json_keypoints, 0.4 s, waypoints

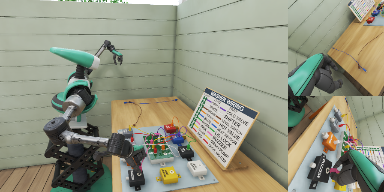R 271 -679 67, 37 -20 -91, 42 91 -3, 2, tips 16 34 125, 16 58 126, 7 45 63, -10 43 57, -22 42 51. L 423 386 379, 0 -1 -100, -85 52 0, 16, tips 15 -25 124, 16 -68 125, 7 -43 74, -10 -40 65, -21 -39 60. Base. Camera 85 -1236 594, 33 89 -32, 94 -35 0
{"right": {"points": [226.1, -655.0, 175.3, 266.1, -689.6, 67.1, 275.6, -669.3, 66.4], "thumb": [16.2, 34.0, 124.6], "index": [15.7, 58.2, 125.6], "middle": [6.6, 44.7, 63.5], "ring": [-10.5, 43.2, 56.6], "little": [-22.0, 42.0, 51.1]}, "left": {"points": [423.2, 387.3, 499.5, 407.7, 395.7, 379.4, 438.2, 377.0, 379.5], "thumb": [15.2, -25.1, 124.1], "index": [15.5, -68.3, 125.1], "middle": [6.5, -43.4, 73.9], "ring": [-9.5, -40.2, 65.5], "little": [-21.4, -38.9, 59.9]}, "base": [0.0, 0.0, 0.000]}

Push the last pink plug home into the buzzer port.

{"right": {"points": [223.9, -654.0, 174.5, 264.4, -687.5, 66.1, 272.8, -669.3, 65.6], "thumb": [15.6, 44.6, 121.4], "index": [17.7, 46.4, 121.7], "middle": [6.5, 44.9, 63.2], "ring": [-10.4, 43.2, 55.6], "little": [-21.6, 41.9, 51.1]}, "left": {"points": [423.1, 387.1, 499.6, 407.8, 395.5, 379.6, 438.0, 376.9, 379.7], "thumb": [15.7, -25.9, 124.4], "index": [15.2, -68.8, 125.1], "ring": [-9.5, -40.2, 65.2], "little": [-21.2, -38.9, 60.0]}, "base": [-0.1, 0.0, 0.000]}
